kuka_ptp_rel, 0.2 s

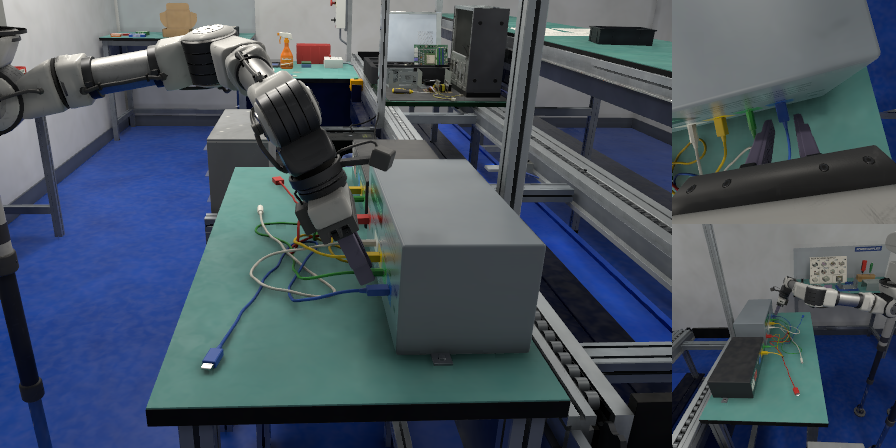R joints -11 101 96 87 -76 -78 -77, 816 -304 83, 43 -1 -90, -3 -100 0, 28. Torso joints 618. Base. Camera 733 -1011 428, 6 93 -37, 100 -6 2

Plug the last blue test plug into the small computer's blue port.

PTP_REL {A1 -1.79, A2 1.15, A3 -0.85, A4 3.87, A5 -1.49, A6 1.91, A7 4.80}
